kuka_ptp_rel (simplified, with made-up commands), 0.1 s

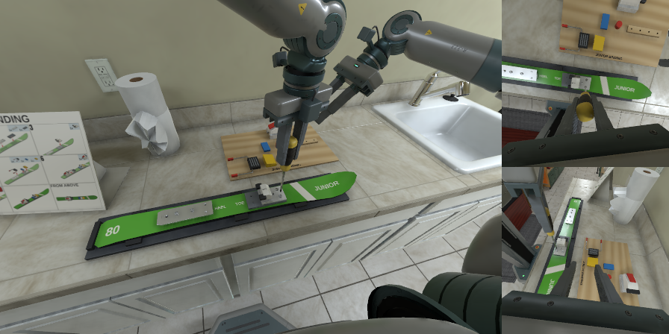R joints 110 66 -100 94 -45 78 -64, 577 -328 228, 0 66 -75, 100 0 0, 44. L joints 138 -13 -116 92 -37 62 97, 440 -188 211, 0 0 -100, 30 -95 0, 29. Torso joints 712. Base. Head -14 46. Camera 134 -22 524, 67 -16 -72, -23 -97 0

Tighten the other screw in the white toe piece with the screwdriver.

R: PTP_REL {A1 0.00, A2 -0.08, A3 -0.01, A4 -0.05, A5 0.00, A6 0.00, A7 0.02}
L: PTP_REL {A1 -0.28, A2 0.29, A3 0.11, A4 0.58, A5 -0.43, A6 -0.66, A7 3.81}
L: GRIP(0.0)
